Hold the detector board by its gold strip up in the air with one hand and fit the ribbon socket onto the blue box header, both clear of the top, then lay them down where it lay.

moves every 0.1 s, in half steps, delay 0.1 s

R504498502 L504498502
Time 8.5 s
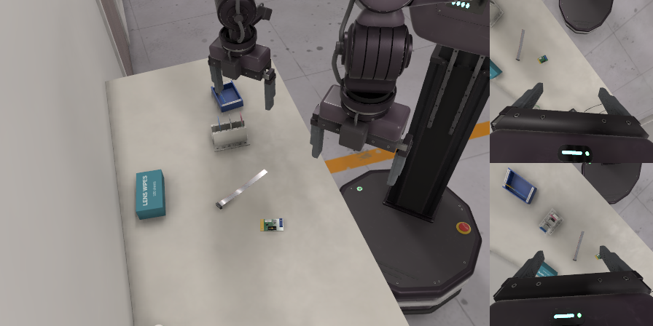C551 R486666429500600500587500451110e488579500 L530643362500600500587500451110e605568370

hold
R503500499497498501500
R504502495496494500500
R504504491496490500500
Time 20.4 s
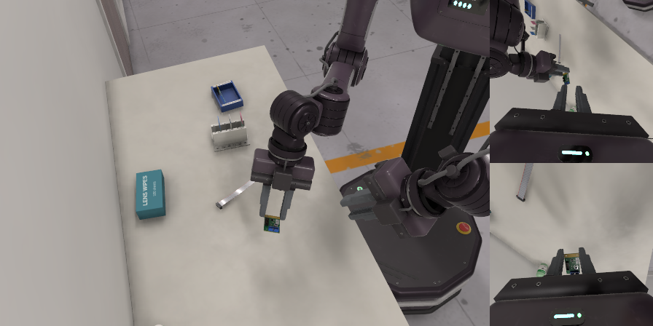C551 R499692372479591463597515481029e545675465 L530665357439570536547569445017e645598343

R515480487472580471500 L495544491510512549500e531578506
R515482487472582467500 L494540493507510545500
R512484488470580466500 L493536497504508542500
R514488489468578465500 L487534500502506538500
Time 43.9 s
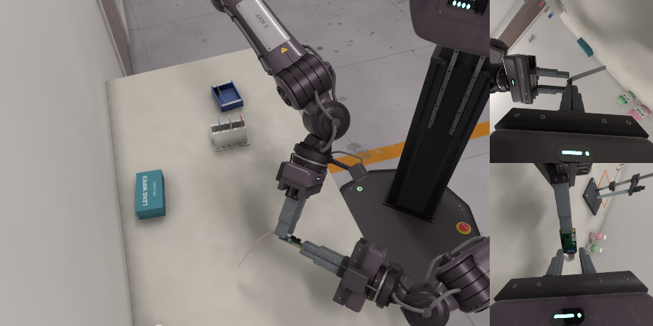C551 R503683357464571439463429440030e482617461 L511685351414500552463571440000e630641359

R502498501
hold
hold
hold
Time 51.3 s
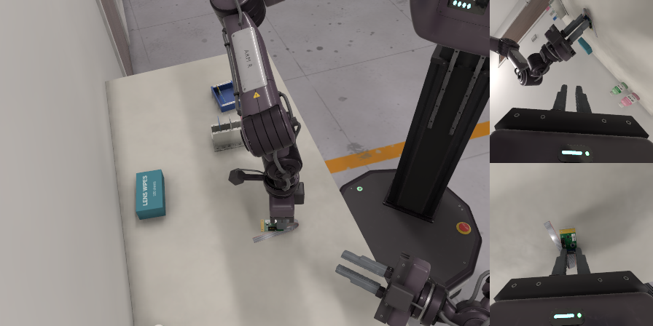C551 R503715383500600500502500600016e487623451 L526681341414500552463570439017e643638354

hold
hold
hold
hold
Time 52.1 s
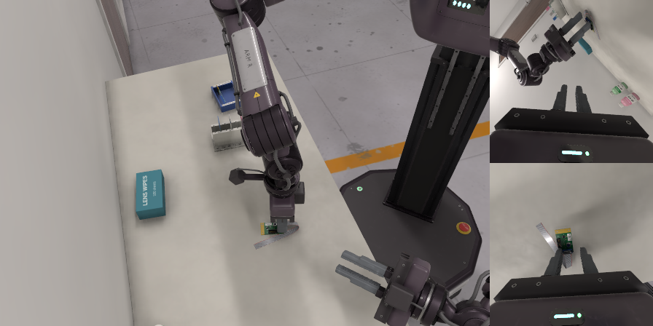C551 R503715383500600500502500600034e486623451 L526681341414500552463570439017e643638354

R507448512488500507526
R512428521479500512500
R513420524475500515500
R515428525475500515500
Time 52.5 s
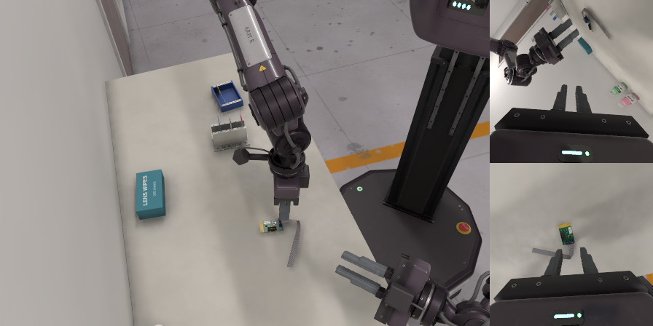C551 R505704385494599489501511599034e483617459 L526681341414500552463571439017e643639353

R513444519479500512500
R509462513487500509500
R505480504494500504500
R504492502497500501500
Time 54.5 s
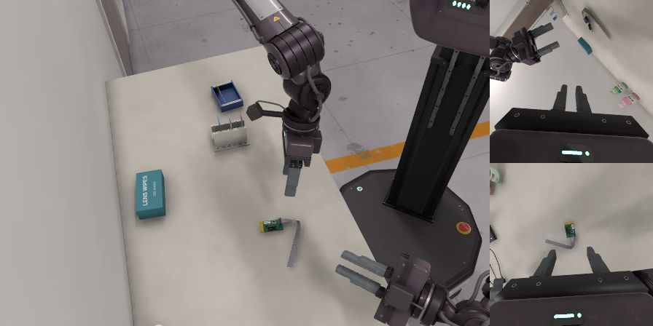C551 R507690390485595473500527596060e481612471 L526681342414500552463570439017e643639353

hold
hold
hold
hold
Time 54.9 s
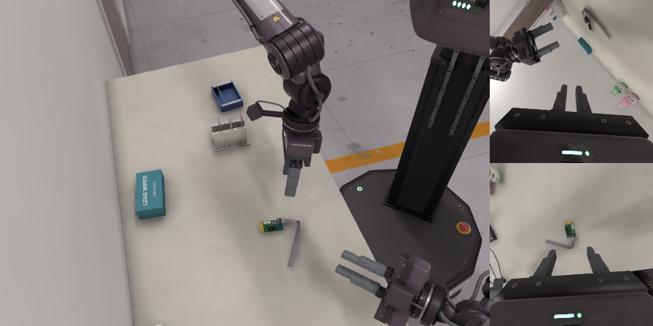C551 R507690390485595473500527596060e481612471 L526681342414500552463570439017e643639353

done
